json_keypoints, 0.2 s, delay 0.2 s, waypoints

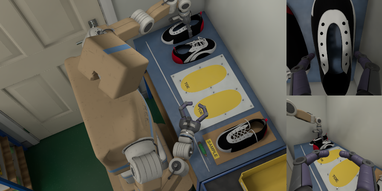R 332 -26 202, 63 78 -8, 78 -63 1, 23, tips 0 -20 130, 0 20 131. L 506 472 28, 5 1 -100, -1 100 1, 109, tips 0 63 146, 0 -63 147. Base. Camera 51 -580 1660, 5 43 -90, 92 -37 -12
{"right": {"points": [256.8, -119.6, 212.0, 314.9, -12.8, 201.8, 348.7, -40.1, 202.3], "thumb": [0.0, -20.4, 129.9], "index": [0.0, 19.7, 130.6]}, "left": {"points": [500.6, 471.3, 148.2, 505.8, 536.7, 28.7, 506.6, 407.5, 27.9], "thumb": [0.0, 63.3, 146.4], "index": [0.0, -62.5, 146.5]}, "base": [0.0, 0.0, 0.000]}

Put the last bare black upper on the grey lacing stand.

{"right": {"points": [256.5, -119.5, 212.0, 314.6, -12.8, 201.8, 348.6, -40.3, 201.9], "thumb": [0.0, -21.2, 129.8], "index": [0.0, 20.0, 130.7]}, "left": {"points": [499.8, 470.4, 148.2, 506.1, 523.2, 29.1, 506.9, 420.6, 27.8], "thumb": [0.0, 59.0, 146.4], "index": [0.0, -54.6, 147.5]}, "base": [0.8, -0.1, 0.000]}
